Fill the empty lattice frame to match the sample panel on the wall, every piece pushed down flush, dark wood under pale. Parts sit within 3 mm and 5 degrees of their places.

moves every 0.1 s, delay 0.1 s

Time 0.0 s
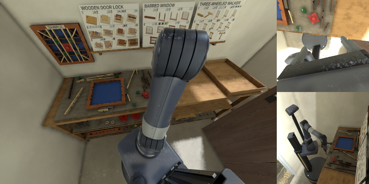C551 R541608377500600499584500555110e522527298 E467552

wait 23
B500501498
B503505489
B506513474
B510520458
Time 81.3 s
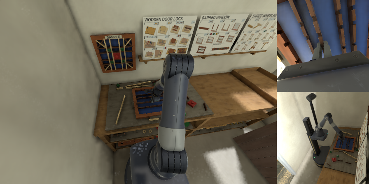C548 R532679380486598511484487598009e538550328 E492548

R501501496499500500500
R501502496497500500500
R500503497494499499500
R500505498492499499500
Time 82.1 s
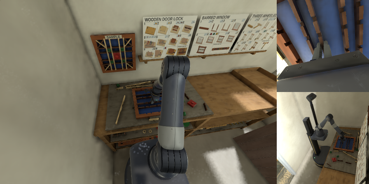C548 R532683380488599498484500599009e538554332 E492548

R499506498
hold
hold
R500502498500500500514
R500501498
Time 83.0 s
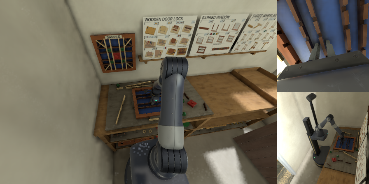C548 R532685380488599497484501599023e538555334 E492548

R491471514501500498500
R484473529502500495500
R477485541503500493500
R473496547504501493500
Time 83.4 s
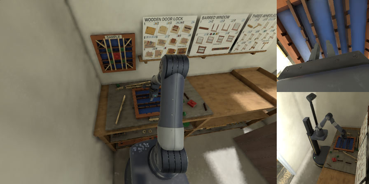C548 R528673386492600499484500599023e534551330 E492548

R473501549504501493500
R473501550505500492500
R472501550505500492500
R472501550505501492500
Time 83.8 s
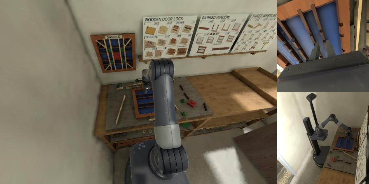C548 R516673408504600504484496599023e524562339 E492548

R474501548504501493500
R475501545504501493500
R481502535504500495500
R488503524503500497500
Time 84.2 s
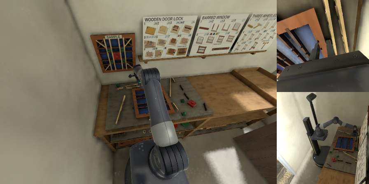C548 R504674429515598510485493599023e515581348 E492548

R495501512502500498500
hold
hold
hold
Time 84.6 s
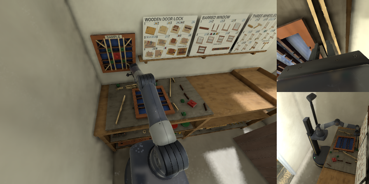C548 R501675435519597512485491598023e512590351 E492548

hold
hold
R501499499
R502499499
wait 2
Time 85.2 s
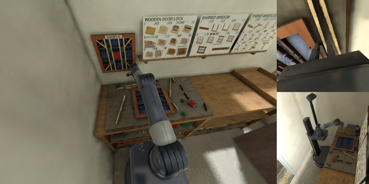C548 R501675435519597512485490598023e512589351 E492548

hold
R503512501
R506524503501500501500
R506526503
R505519502
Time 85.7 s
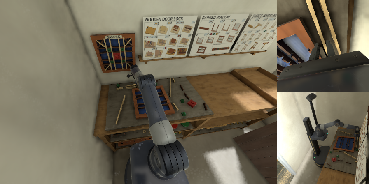C548 R502680436518598513485490598023e513592352 E492548

R503511501
hold
hold
hold
